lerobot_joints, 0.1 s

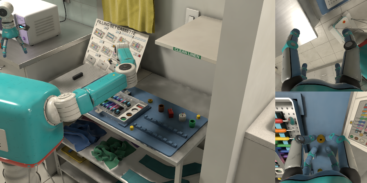R joints 91 50 -76 63 -85 88 -84, 611 -281 799, 0 0 -100, 44 -90 0, 36, tips 0 -25 123, 24 0 123, 0 24 123, -24 0 123. L joints 100 69 -50 106 -65 114 -22, 410 249 1010, 0 0 -100, 0 -100 0, 126, tips 0 73 123, 73 0 123, 0 -73 123, -73 0 123. Torso joints 266. Base. Camera -861 -922 1789, 78 29 -55, 35 -94 0
{"right_j1.pos": 91.2, "right_j2.pos": 50.0, "right_j3.pos": -76.0, "right_j4.pos": 63.4, "right_j5.pos": -84.6, "right_j6.pos": 88.2, "right_j7.pos": -84.0, "right_grip.pos": 28, "right_thumb_x.pos": 0.0, "right_thumb_y.pos": -24.8, "right_thumb_z.pos": 123.2, "right_index_x.pos": 24.4, "right_index_y.pos": 0.0, "right_index_z.pos": 123.2, "right_middle_x.pos": 0.0, "right_middle_y.pos": 24.4, "right_middle_z.pos": 123.4, "right_ring_x.pos": -24.3, "right_ring_y.pos": 0.0, "right_ring_z.pos": 123.1, "left_j1.pos": 100.4, "left_j2.pos": 68.7, "left_j3.pos": -50.4, "left_j4.pos": 106.3, "left_j5.pos": -65.1, "left_j6.pos": 113.7, "left_j7.pos": -21.9, "left_grip.pos": 100, "left_thumb_x.pos": 0.0, "left_thumb_y.pos": 72.7, "left_thumb_z.pos": 123.1, "left_index_x.pos": 72.8, "left_index_y.pos": 0.0, "left_index_z.pos": 123.1, "left_middle_x.pos": 0.0, "left_middle_y.pos": -72.8, "left_middle_z.pos": 123.1, "left_ring_x.pos": -72.8, "left_ring_y.pos": 0.0, "left_ring_z.pos": 123.1, "t1.pos": 266.3, "forward.pos": 0.0, "left.pos": 0.0, "turn_left.pos": 0.0}

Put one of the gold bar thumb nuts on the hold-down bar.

{"right_j1.pos": 91.0, "right_j2.pos": 50.0, "right_j3.pos": -76.0, "right_j4.pos": 63.6, "right_j5.pos": -84.7, "right_j6.pos": 88.0, "right_j7.pos": -83.9, "right_grip.pos": 28, "right_thumb_x.pos": 0.0, "right_thumb_y.pos": -24.0, "right_thumb_z.pos": 123.4, "right_index_x.pos": 24.5, "right_index_y.pos": 0.0, "right_index_z.pos": 123.1, "right_middle_x.pos": 0.0, "right_middle_y.pos": 24.5, "right_middle_z.pos": 123.4, "right_ring_x.pos": -24.4, "right_ring_y.pos": 0.0, "right_ring_z.pos": 123.0, "left_j1.pos": 100.4, "left_j2.pos": 68.7, "left_j3.pos": -50.4, "left_j4.pos": 106.3, "left_j5.pos": -65.1, "left_j6.pos": 113.7, "left_j7.pos": -21.9, "left_grip.pos": 100, "left_thumb_x.pos": 0.0, "left_thumb_y.pos": 72.7, "left_thumb_z.pos": 123.1, "left_index_x.pos": 72.8, "left_index_y.pos": 0.0, "left_index_z.pos": 123.1, "left_middle_x.pos": 0.0, "left_middle_y.pos": -72.8, "left_middle_z.pos": 123.1, "left_ring_x.pos": -72.8, "left_ring_y.pos": 0.0, "left_ring_z.pos": 123.1, "t1.pos": 266.3, "forward.pos": 0.0, "left.pos": 0.0, "turn_left.pos": 0.0}
